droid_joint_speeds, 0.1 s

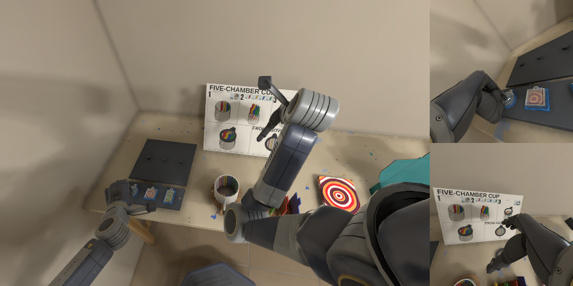R joints -25 36 41 125 -27 -107 20, 451 -282 1097, 28 25 -93, 64 -77 -2, 96, tips 15 -12 123, 21 106 124, 4 106 125, -13 107 122, -28 104 102. L joints 91 33 -128 96 -37 -43 80, 484 215 842, 42 5 -91, -90 -13 -42, 0, tips 21 -44 80, 17 -47 124, 6 -44 74, -10 -40 66, -23 -38 60. Torso joints 661. Base. Camera 99 -20 1517, 61 -16 -78, -25 -97 0

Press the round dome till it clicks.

[0.00, 0.00, 0.01, 0.02, 0.01, -0.01, -0.01, 0.00, 0.000, 0.000, 0.000, 0.000, 0.000, 0.000, 0.000, 0.000, 0.000, 0.000, 0.000, 0.000, 0.000, 0.000, 0.000, 0.02, 0.08, -0.04, 0.20, 0.11, -0.13, -0.09, 1.00, 0.000, 0.000, 0.000, 0.000, 0.000, 0.000, 0.000, 0.000, 0.000, 0.000, 0.000, 0.000, 0.000, 0.000, 0.000, 0.001, 0.000, 0.000, 0.00]
